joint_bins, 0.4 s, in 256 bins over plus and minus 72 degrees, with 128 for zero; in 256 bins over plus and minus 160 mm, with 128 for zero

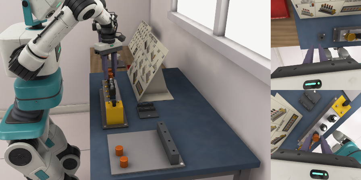R joints 136 11 -120 105 132 -67 129, 373 -23 148, 0 0 -100, -83 -55 0, 38. L joints 113 66 -88 121 -70 105 -119, 353 284 180, 0 0 -100, 7 -100 0, 21. Torso joints 332. Base. Camera 294 -1216 627, 15 89 -43, 99 -17 -1

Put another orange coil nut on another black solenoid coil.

130 128 128 127 130 126 127 74 128 128 128 128 128 128 128 41 128 128 128 128
